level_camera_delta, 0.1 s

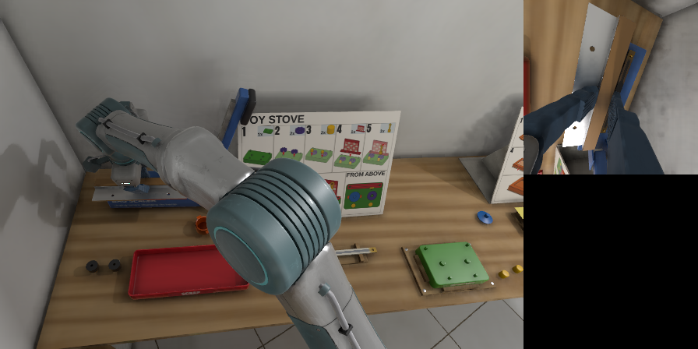R -237 628 475, -3 95 30, -9 -30 95, 21. Base. Camera 752, 7 78 63, 100 -9 0

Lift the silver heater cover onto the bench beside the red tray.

R485524457500499500494 B500500500
